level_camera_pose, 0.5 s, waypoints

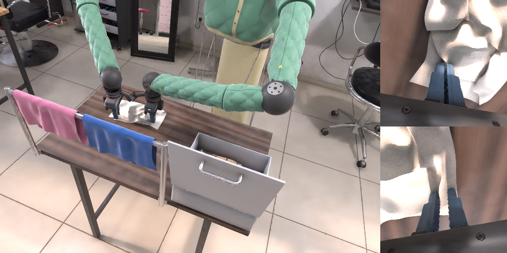R -258 879 958, 1 100 2, -11 2 -99, 13. L -88 878 943, 0 100 -1, 17 1 99, 2. Camera 1653, 7 69 72, 100 -10 0
R436720489501600502489502401013 L478720486500600499517501599002

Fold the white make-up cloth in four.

R436720490501600502489502401007 L478720486500600499517501599004
